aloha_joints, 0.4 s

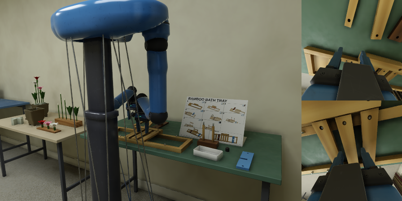R joints -50 -8 112 0 -104 49, 274 21 861, 0 1 -100, 2 -100 -1, 56. L joints 2 1 107 0 -109 6, 438 227 887, 0 1 -100, 13 -99 -1, 56. Torso joints 741. Base. Camera -860 -769 1306, 83 53 -17, 53 -85 -2
[0.026, 0.025, 1.873, -0.006, -1.900, 0.098, 0.60, -0.876, -0.133, 1.958, 0.007, -1.821, 0.857, 0.60, 0.741, 0.000, 0.000, 0.000]

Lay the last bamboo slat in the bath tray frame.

[-0.054, 0.270, 1.530, -0.001, -1.795, 0.279, 0.60, -0.662, -0.214, 2.054, 0.009, -1.838, 0.604, 0.60, 0.741, 0.000, 0.000, 0.000]
